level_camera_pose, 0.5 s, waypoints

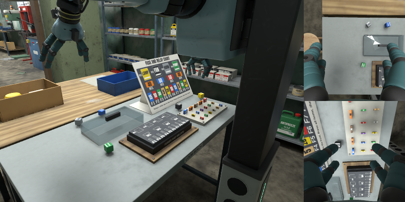R 245 270 1024, 1 100 0, 71 0 -70, 59, tips 19 -36 131, 19 39 131, -19 39 131, -19 -39 131. L -285 124 665, -34 89 30, 67 0 74, 112, tips 19 66 131, 19 -66 131, -19 -66 131, -19 66 131. Base. Camera 491, 0 38 92, 100 0 0
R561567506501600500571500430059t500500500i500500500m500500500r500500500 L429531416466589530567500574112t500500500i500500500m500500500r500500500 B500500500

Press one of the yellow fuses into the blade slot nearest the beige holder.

R574598489477594475574500433029t500515500i500485499m500485499r500515499
